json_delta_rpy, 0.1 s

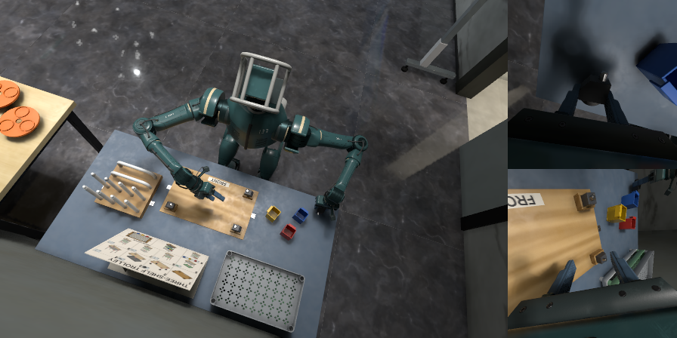R 421 -51 770, 1 71 -70, 0 70 71, 64. L 257 471 656, 0 1 -100, 11 -99 -1, 43. Base. Camera 763 111 1949, -42 -3 -91, -30 95 10

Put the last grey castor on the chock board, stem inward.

{"right": {"position": {"x": 0.0, "y": 0.0, "z": 4.0}}, "left": {"position": {"x": 0.1, "y": 0.0, "z": 4.9}, "grip": 0.30}}
